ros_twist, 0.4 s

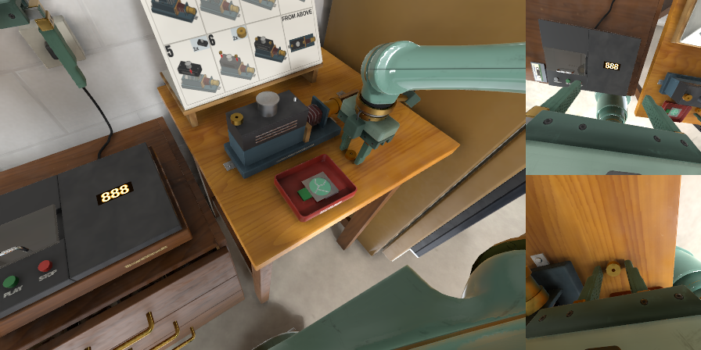R 423 -390 20, 0 1 -100, -100 -6 0, 40. L 557 114 265, 0 0 -100, 0 -100 0, 110. Base. Camera 179 -33 453, 52 -26 -81, -45 -89 0

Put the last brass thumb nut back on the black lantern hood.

right_twist: {linear: {x: 0.001, y: 0.000, z: -0.008}, angular: {x: 0.00, y: 0.00, z: 0.00}}
right_gripper: {position: 0.040}
left_twist: {linear: {x: 0.000, y: 0.000, z: 0.000}, angular: {x: 0.00, y: 0.00, z: 0.00}}
left_gripper: {position: 0.110}
cmd_vel: {linear: {x: 0.000, y: 0.000}, angular: {z: 0.000}}
